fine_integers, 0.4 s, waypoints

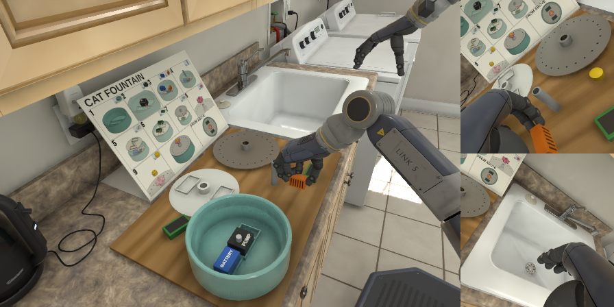R 404 -49 1145, 0 0 -100, 100 0 0, 96, tips 15 -12 123, 21 106 124, 4 106 125, -13 107 122, -28 104 102. L 430 331 992, 0 1 -100, -98 -19 0, 36, tips 15 -22 124, 23 -73 125, 6 -73 125, -10 -41 58, -21 -40 53. Base. Camera 198 817 1441, 55 -60 -58, -77 -64 -6
40412,-4902,114534,22199,22213,39,9600,1494,-1205,12306,2112,10566,12424,395,10633,12532,-1255,10669,12163,-2815,10436,10223,42985,33109,99248,-24183,19963,29,3560,1516,-2240,12399,2338,-7296,12506,603,-7304,12494,-989,-4074,5782,-2145,-4010,5252,0,0,0

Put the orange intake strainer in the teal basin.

40400,-4848,114543,22197,22212,32,9600,1492,-1200,12307,2112,10562,12425,393,10631,12533,-1256,10666,12164,-2816,10434,10224,44159,41411,103717,-24196,19965,23,2099,1585,-3328,12162,2337,-6769,12426,597,-6760,12366,-989,-4174,5582,-2145,-4110,5152,-9,-1,-1
